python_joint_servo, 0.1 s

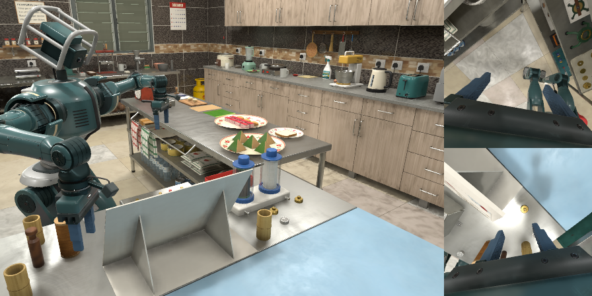R joints 117 69 -123 61 -78 89 -21, 460 -587 190, 0 0 -100, 18 -98 0, 59. L joints 128 86 -116 133 -80 96 -134, 303 331 199, 0 0 -100, -2 -100 0, 110. Torso joints 358. Base. Camera 898 -1161 648, -18 92 -34, 98 19 0
right.servo_j([2.042, 1.197, -2.140, 1.059, -1.367, 1.545, -0.366])
right.gripper.move(0.059)
left.servo_j([2.231, 1.503, -2.033, 2.329, -1.403, 1.681, -2.332])
left.gripper.move(0.110)
torso.move(0.358)
base.move(0.000, 0.000, 0.000)

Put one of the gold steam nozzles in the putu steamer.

right.servo_j([1.887, 1.166, -2.129, 0.925, -1.323, 1.432, -0.545])
